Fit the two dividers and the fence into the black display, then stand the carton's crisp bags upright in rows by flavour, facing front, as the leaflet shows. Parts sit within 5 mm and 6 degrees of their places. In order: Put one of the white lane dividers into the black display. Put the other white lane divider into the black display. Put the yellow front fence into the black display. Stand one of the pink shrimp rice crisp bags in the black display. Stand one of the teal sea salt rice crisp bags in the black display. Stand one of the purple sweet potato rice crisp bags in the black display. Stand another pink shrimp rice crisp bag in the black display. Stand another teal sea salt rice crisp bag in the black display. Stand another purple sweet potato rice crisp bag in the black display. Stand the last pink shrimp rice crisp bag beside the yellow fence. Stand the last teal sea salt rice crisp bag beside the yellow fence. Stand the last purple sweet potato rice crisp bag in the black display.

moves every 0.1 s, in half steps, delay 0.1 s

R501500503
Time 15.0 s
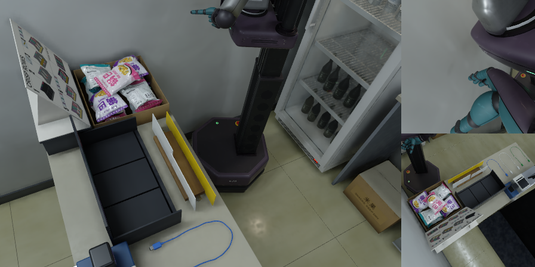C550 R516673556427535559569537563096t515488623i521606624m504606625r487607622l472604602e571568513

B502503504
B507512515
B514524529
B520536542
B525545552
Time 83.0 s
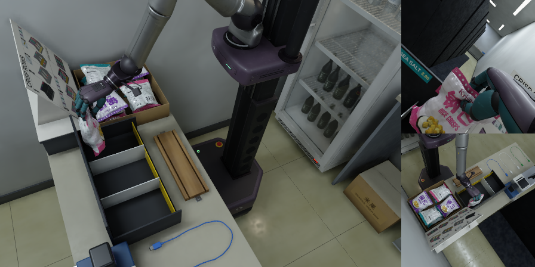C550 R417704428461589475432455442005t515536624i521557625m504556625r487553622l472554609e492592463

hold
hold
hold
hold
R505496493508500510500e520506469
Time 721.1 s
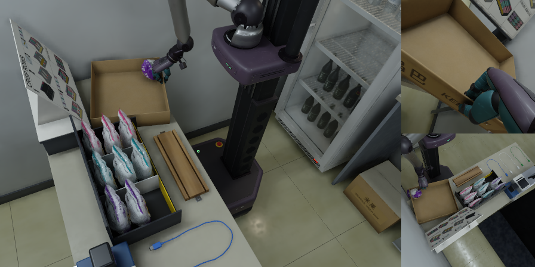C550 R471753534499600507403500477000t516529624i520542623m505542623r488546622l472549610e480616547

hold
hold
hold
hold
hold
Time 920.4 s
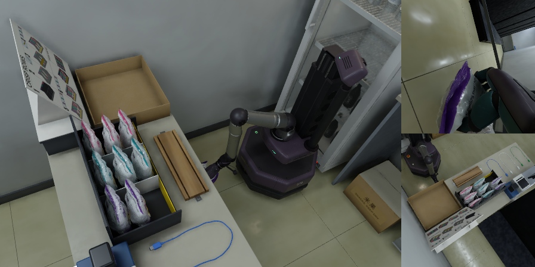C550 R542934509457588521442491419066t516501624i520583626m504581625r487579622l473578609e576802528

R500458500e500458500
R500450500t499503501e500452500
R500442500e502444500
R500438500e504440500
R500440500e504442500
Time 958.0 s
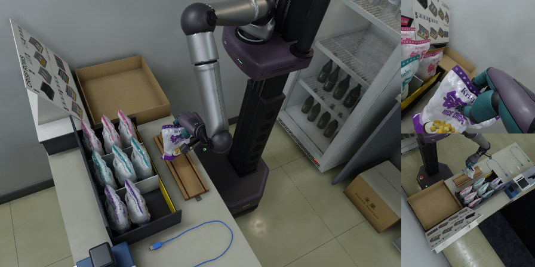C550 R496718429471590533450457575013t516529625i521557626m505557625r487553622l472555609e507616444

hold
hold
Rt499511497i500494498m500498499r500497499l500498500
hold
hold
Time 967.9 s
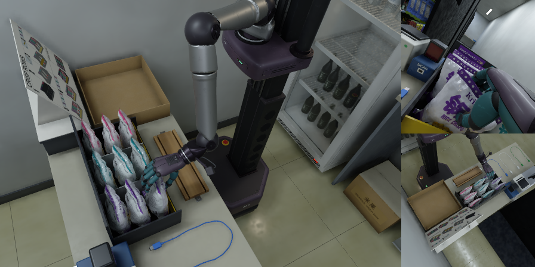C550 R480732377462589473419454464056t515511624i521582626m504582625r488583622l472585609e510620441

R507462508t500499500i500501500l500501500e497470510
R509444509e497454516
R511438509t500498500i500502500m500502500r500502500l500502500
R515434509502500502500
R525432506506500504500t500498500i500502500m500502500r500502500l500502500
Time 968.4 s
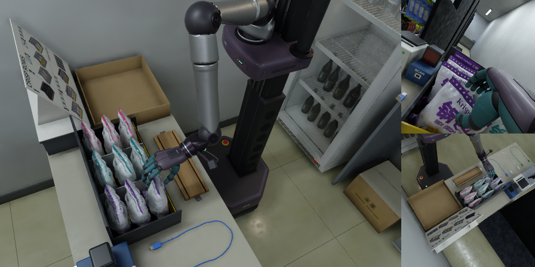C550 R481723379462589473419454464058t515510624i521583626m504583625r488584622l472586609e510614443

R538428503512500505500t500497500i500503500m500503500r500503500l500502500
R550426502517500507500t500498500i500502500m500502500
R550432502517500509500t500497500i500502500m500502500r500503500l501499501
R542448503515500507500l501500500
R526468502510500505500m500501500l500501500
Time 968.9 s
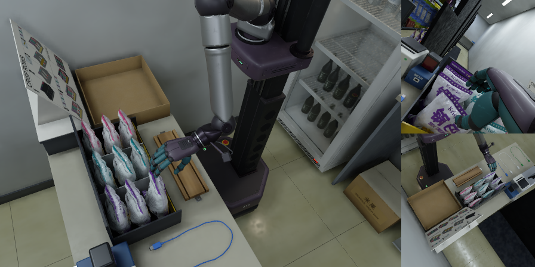C550 R489709379458589481421454460064t515507624i521586626m504586625r488588622l472589609e516600444

R512484501
hold
hold
hold
R508482529498496500500t500498500i500503500m500502500r500502500l500502499
R514466559498492500500t500495500i500506500m500506500r500505500l500505498
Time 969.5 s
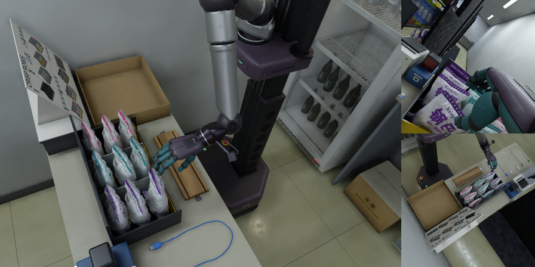C550 R491706379457589485422454458066t515506624i521587626m504587625r488588622l472590609e519597444

R518450589496490500500t500491500i500509500m500509500r500508500l500508497
R520446605496488500500t500495500i500505500m500505500r500505500l500506498
R512450615496486502500t500492500i500508500m500508500r500508499l500508497e491434565
R503458620496484502500l500505498
R487472623496484502500t500493500i500506500m500507500r500507500l500506497
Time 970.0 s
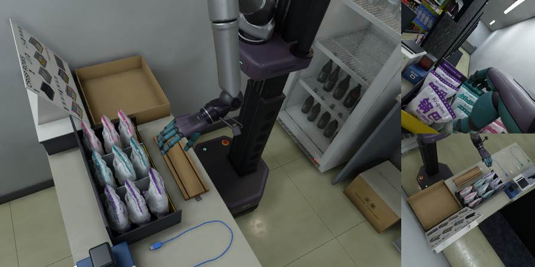C550 R495698393457588480425453454081t515499624i521595626m504595625r488595622l472596607e519584454

R475484626496484500500t500495499i500504499m500506500r500506500l499506497
R467492627496484500500t501496499i500503499
R463496625496484500500t501496498i500505498m500505499r500505500l500504498
R461498625496482500500t500497499
R461498625496482500500t500496499i500506498m500505499r500504498l500504497
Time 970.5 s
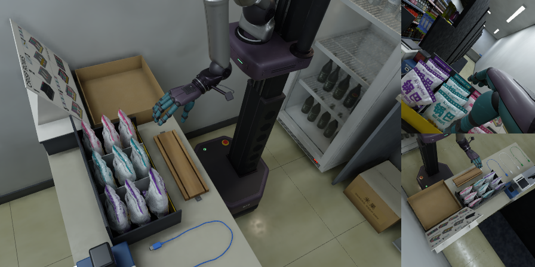C550 R490693422459587471432450446096t515490623i521602625m504605625r488606622l472604603e513577469

R461498625496482502500t500496499m500503499
R463498625494482502500t500496498i500507497m500504498r500504497l500504497
R463498625494482500500t500496498i500504497l500505497
R463498625496482500500t500497498i500505497m500504498r500504498l500504497
R465498623496482500500t500497498i500506496m500503498l500504497
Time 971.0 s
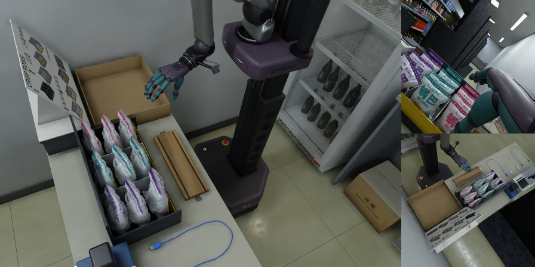C550 R481693448462585463441447439096t515483621i521607624m504611623r488611619l473606601e503577487

R466498617496484500500t500500499i500505497m500501499r500501500l499503498
R473500596496486500500t500498499i500508496m500502499r500502499l499504497
R481500572498490500500t501498499
R491500541t500498499l499503497
hold
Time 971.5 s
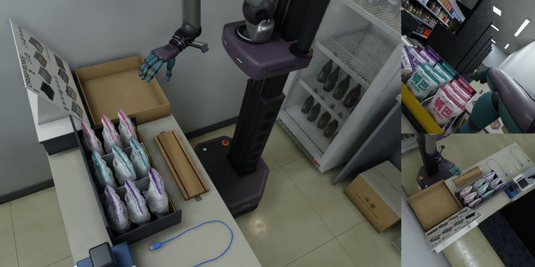C550 R474692470466584457448445434096t515480619i521611622m504614621r488614617l472608599e498578504

hold
hold
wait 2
R502498498
hold
hold
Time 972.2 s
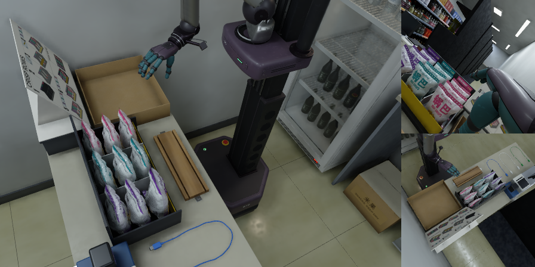C550 R474693473467584457448445434096t515480619i521612622m504614621r488615617l472609599e498578505

hold
hold
hold
hold
hold
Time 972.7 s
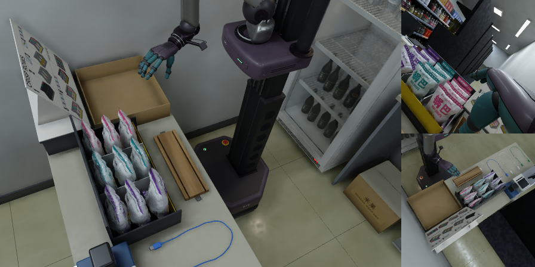C550 R474692472467584457448445434096t515480619i521612622m504614621r488615617l472609599e498578505

hold
hold
hold
hold
hold
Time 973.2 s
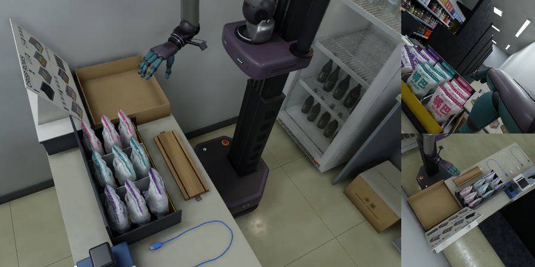C550 R474692472467584457448445434096t515480619i521612622m504614621r488615617l472609599e498578505

done
